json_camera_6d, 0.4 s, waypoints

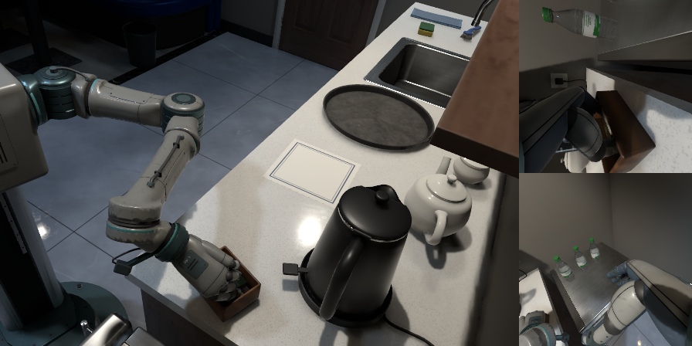R -334 54 457, 56 50 67, 0 80 -59, 93, tips 15 -10 122, 21 103 119, 4 105 123, -13 105 119, -28 101 98. L -58 201 743, 41 31 86, -65 -56 51, 20, tips 15 -18 122, 15 -73 123, 7 -33 70, -7 -29 64, -17 -31 57. Camera 673, 11 -75 -65
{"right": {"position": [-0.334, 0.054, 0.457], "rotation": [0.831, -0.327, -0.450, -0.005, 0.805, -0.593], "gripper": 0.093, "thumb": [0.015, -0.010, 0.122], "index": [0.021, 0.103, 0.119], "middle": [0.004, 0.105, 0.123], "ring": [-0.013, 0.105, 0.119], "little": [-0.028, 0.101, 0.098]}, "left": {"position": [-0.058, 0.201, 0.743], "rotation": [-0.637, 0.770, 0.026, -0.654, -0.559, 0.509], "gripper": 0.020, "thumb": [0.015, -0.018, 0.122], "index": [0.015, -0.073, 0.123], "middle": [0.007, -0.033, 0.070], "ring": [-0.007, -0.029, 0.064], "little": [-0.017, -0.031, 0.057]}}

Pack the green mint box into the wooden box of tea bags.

{"right": {"position": [-0.334, 0.054, 0.457], "rotation": [0.831, -0.327, -0.450, -0.004, 0.805, -0.593], "gripper": 0.093, "thumb": [0.015, -0.010, 0.122], "index": [0.021, 0.103, 0.119], "middle": [0.004, 0.105, 0.123], "ring": [-0.013, 0.105, 0.119], "little": [-0.028, 0.101, 0.098]}, "left": {"position": [-0.058, 0.201, 0.743], "rotation": [-0.637, 0.770, 0.026, -0.655, -0.558, 0.509], "gripper": 0.030, "thumb": [0.015, -0.012, 0.122], "index": [0.015, -0.081, 0.123], "middle": [0.007, -0.033, 0.076], "ring": [-0.008, -0.029, 0.070], "little": [-0.018, -0.031, 0.061]}}
